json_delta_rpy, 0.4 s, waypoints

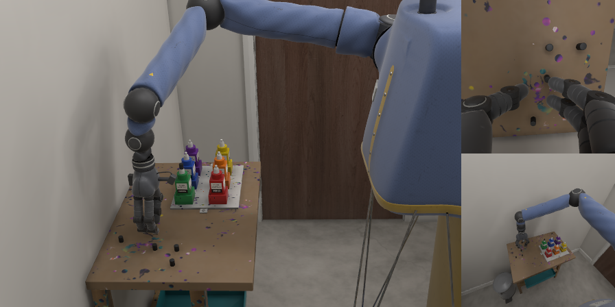R 778 78 78, -1 3 -100, 12 99 3, 28, tips 0 -26 177, 15 25 178, -15 24 178. Base. Camera 412 1325 946, 9 -88 -46, -100 -7 -6

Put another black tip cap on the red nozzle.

{"arm": {"position": {"x": 6.0, "y": 21.5, "z": -29.1}, "rotation": {"roll": 0.3, "pitch": -0.7, "yaw": -0.2}, "thumb": {"thumb_x": 0.0, "thumb_y": -0.2, "thumb_z": 0.2}, "index": {"index_x": 0.0, "index_y": -0.1, "index_z": 0.1}, "middle": {"middle_x": 0.0, "middle_y": 0.1, "middle_z": -0.1}}}
